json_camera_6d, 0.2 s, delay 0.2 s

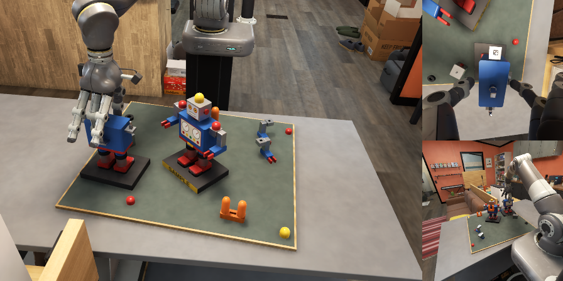R -281 -58 950, -6 82 58, -25 54 -80, 76, tips 0 -51 176, 30 125 157, 0 48 178, -30 125 157. Base. Camera 752, 5 -80 -60
{"arm": {"position": [-0.281, -0.058, 0.950], "rotation": [0.966, 0.196, -0.171, -0.252, 0.544, -0.800], "gripper": 0.076, "thumb": [0.000, -0.051, 0.176], "index": [0.030, 0.125, 0.157], "middle": [0.000, 0.048, 0.178], "ring": [-0.030, 0.125, 0.157]}, "base": [0.000, 0.000, 0.000]}

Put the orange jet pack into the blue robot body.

{"arm": {"position": [-0.216, -0.073, 0.921], "rotation": [0.995, 0.068, 0.067, 0.016, 0.579, -0.815], "gripper": 0.077, "thumb": [0.000, -0.051, 0.175], "index": [0.030, 0.125, 0.157], "middle": [0.000, 0.048, 0.178], "ring": [-0.030, 0.124, 0.157]}, "base": [0.000, 0.000, 0.000]}
